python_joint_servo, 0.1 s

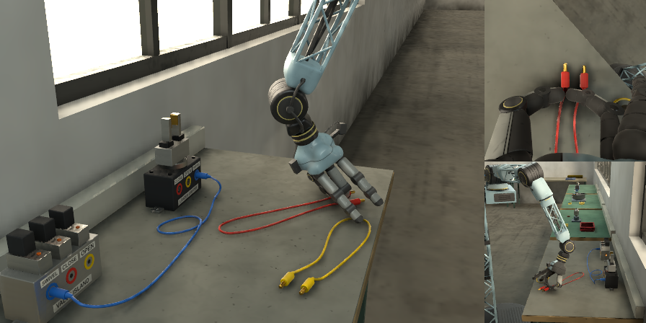R joints 72 81 19 85 104 -50 63, 281 -614 14, -46 -15 -87, -43 90 7, 1, tips 0 -13 158, 30 120 161, 0 11 161, -30 120 161. Torso joints 852. Camera 499 535 514, 1 -94 -34, -100 -1 0
arm.servo_j([1.265, 1.417, 0.328, 1.479, 1.820, -0.869, 1.103])
arm.gripper.move(0.001)
arm.move_thumb(0.000, -0.013, 0.158)
arm.move_index(0.030, 0.120, 0.161)
arm.move_middle(0.000, 0.011, 0.161)
arm.move_ring(-0.030, 0.120, 0.161)
torso.move(0.852)

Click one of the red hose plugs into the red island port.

arm.servo_j([1.267, 1.377, 0.338, 1.513, 1.834, -0.882, 1.100])
arm.gripper.move(0.000)
arm.move_thumb(0.000, -0.011, 0.156)
arm.move_index(0.030, 0.112, 0.166)
arm.move_middle(0.000, 0.005, 0.158)
arm.move_ring(-0.030, 0.112, 0.167)
